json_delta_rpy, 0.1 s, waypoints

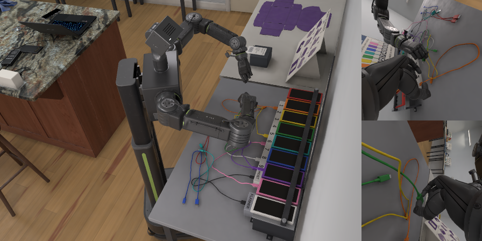R 465 57 74, 52 32 -79, -54 84 -1, 5, tips 16 26 91, 15 49 92, 5 38 53, -9 36 47, -19 36 43. L 473 181 141, 34 -6 -94, 18 98 0, 15, tips 14 -20 91, 14 -59 92, 6 -37 62, -8 -34 56, -17 -33 50. Base. Camera 199 -1282 1370, -5 70 -71, 99 -4 -11

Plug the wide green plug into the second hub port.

{"right": {"position": {"x": 59.5, "y": -16.0, "z": -18.1}, "rotation": {"roll": 2.6, "pitch": -1.9, "yaw": -31.4}, "grip": 0.00, "thumb": {"thumb_x": 3.0, "thumb_y": 26.0, "thumb_z": -18.0}, "index": {"index_x": 6.0, "index_y": -22.0, "index_z": -18.0}, "middle": {"middle_x": 0.0, "middle_y": 0.0, "middle_z": 0.1}, "ring": {"ring_x": -0.1, "ring_y": 0.1, "ring_z": 0.0}, "little": {"little_x": 0.9, "little_y": -0.8, "little_z": -0.4}}, "left": {"position": {"x": 0.4, "y": 0.7, "z": -0.7}, "thumb": {"thumb_x": -0.1, "thumb_y": -0.2, "thumb_z": 0.0}, "index": {"index_x": -0.3, "index_y": -0.3, "index_z": -0.1}, "middle": {"middle_x": 0.0, "middle_y": 0.0, "middle_z": 0.1}, "ring": {"ring_x": -0.1, "ring_y": -0.1, "ring_z": -0.6}, "little": {"little_x": -0.3, "little_y": 0.0, "little_z": -0.5}}}
